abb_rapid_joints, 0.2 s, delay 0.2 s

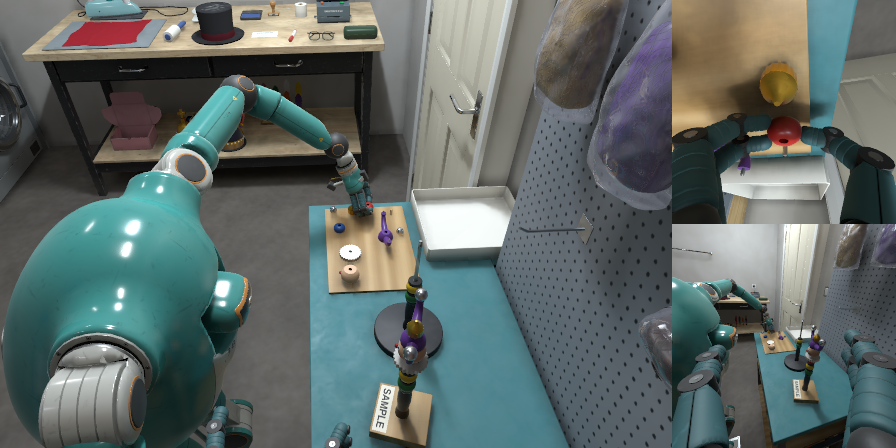R joints 15 45 61 127 -43 89 -120, 267 -306 410, 32 95 -7, 94 -31 13, 126, tips 0 -75 146, 12 74 147, -12 74 147. L joints 64 97 -86 86 -62 28 66, 478 554 24, 42 -11 -90, 24 97 0, 26, tips 0 24 129, 12 -20 130, -12 -19 130. Torso joints 456. Base. Camera 323 -564 934, 4 76 -65, 100 -6 -1
T_ROB_R: MoveAbsJ [15.2,45.5,61.4,126.8,-42.6,89.2,-120.2], vmax, fine, tool0;
T_ROB_R: g_MoveTo 126.1;
T_ROB_R: Set_thumb [0.0,-74.9,145.6];
T_ROB_R: Set_index [11.5,73.6,146.7];
T_ROB_R: Set_middle [-11.5,73.6,146.7];
T_ROB_L: MoveAbsJ [63.9,96.5,-85.7,85.6,-61.6,28.5,65.6], vmax, fine, tool0;
T_ROB_L: g_MoveTo 26.4;
T_ROB_L: Set_thumb [0.0,23.8,128.9];
T_ROB_L: Set_index [11.5,-20.1,130.1];
T_ROB_L: Set_middle [-11.5,-19.2,130.0];
Set_torso [456.1];
Set_base [0.0,0.0,0.0];

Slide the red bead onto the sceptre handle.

T_ROB_R: MoveAbsJ [15.2,45.5,61.4,126.7,-42.7,89.2,-120.2], vmax, fine, tool0;
T_ROB_L: MoveAbsJ [71.4,104.2,-81.9,95.4,-69.4,38.0,76.3], vmax, fine, tool0;
T_ROB_L: g_MoveTo 11.5;
T_ROB_L: Set_thumb [0.0,19.9,127.5];
T_ROB_L: Set_index [11.5,-15.9,128.6];
T_ROB_L: Set_middle [-11.5,-17.3,129.4];
Set_base [0.2,-0.1,0.0];
